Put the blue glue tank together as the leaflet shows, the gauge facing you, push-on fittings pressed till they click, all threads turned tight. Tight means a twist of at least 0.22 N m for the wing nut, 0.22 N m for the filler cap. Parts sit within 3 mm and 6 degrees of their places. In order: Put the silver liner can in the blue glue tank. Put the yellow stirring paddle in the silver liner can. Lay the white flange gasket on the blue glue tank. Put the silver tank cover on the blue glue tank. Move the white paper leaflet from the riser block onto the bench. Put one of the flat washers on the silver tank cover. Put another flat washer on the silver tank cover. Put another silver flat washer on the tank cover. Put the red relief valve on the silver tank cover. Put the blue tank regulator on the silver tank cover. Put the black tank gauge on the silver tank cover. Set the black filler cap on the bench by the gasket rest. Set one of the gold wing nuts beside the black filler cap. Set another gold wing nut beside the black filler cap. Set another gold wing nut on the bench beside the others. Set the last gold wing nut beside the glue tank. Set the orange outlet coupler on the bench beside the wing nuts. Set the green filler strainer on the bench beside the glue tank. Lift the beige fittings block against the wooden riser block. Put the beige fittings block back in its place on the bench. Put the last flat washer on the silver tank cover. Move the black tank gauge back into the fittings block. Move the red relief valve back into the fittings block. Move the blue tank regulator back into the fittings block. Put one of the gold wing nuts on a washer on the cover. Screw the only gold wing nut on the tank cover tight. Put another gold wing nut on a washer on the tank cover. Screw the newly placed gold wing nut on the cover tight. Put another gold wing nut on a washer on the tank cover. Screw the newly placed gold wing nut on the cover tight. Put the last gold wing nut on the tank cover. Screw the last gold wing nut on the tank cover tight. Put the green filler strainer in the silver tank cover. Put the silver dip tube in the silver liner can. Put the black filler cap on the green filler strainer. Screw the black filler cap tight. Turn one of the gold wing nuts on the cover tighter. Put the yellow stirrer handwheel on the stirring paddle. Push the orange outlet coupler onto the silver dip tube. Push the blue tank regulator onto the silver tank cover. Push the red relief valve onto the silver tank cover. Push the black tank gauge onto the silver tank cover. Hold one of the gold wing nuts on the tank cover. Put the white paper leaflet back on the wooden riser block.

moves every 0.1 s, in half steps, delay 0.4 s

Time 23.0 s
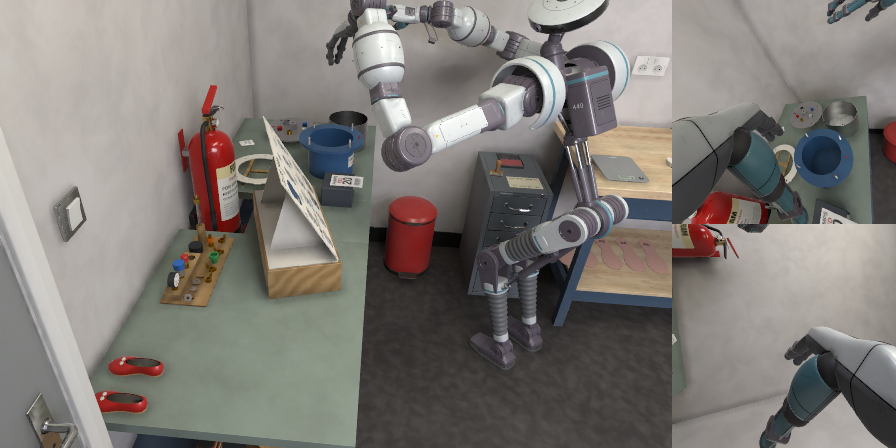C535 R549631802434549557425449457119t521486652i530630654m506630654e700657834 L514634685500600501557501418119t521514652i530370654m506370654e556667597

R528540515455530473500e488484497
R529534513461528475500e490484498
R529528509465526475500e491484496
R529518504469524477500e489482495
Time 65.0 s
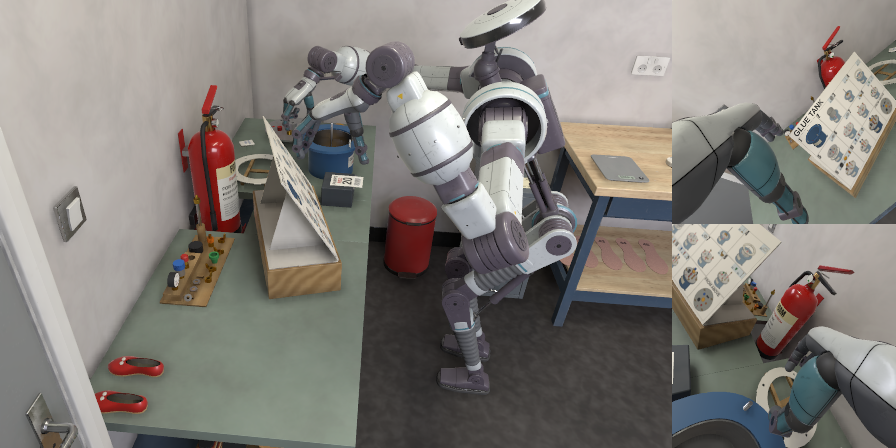C535 R470698704495600496424493435039t522517647i522599648m509554593e578679792 L502634523500600500597501475119t521514652i530370654m506370654e591667483

R439542472502462501500t501501498
R437548471502462501500
R432554468502464500500
R427562465502466500500
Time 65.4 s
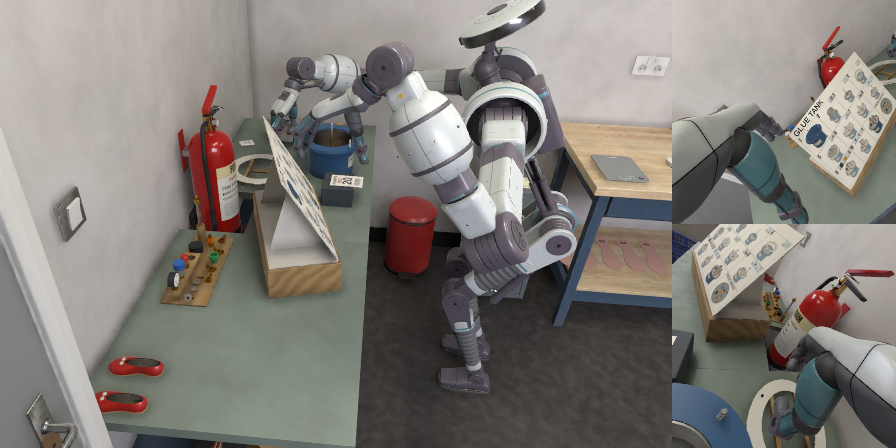C535 R460705699497600495442495419030t524523635i524593637m509554593e567682781 L502634523500600500597501475119t521514652i530370654m506370654e591667483

R426570463502466501500t499500500
R433578466504472501500
R444580473504476501500
R465572484502484501500
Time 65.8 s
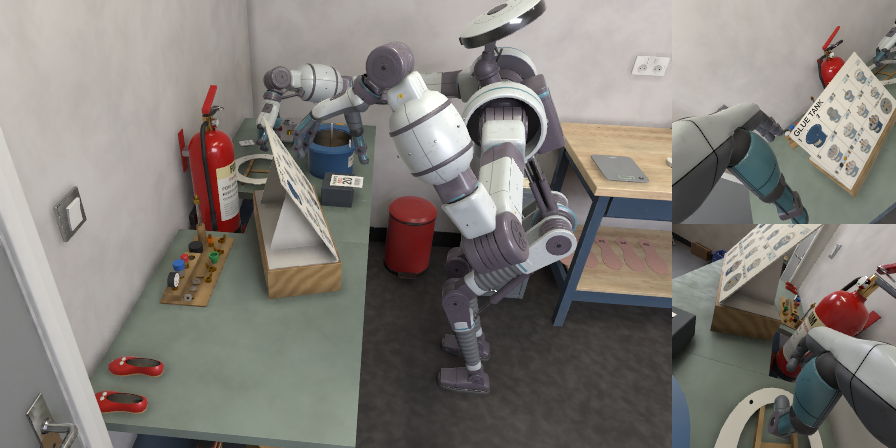C535 R445716693499600495468495405029t525524633i525592635m509554593e554683765 L502634523500600500597501475119t521514652i530370654m506370654e591667483

R484556494502490501500
R496532501
R499510502502498501500
hold
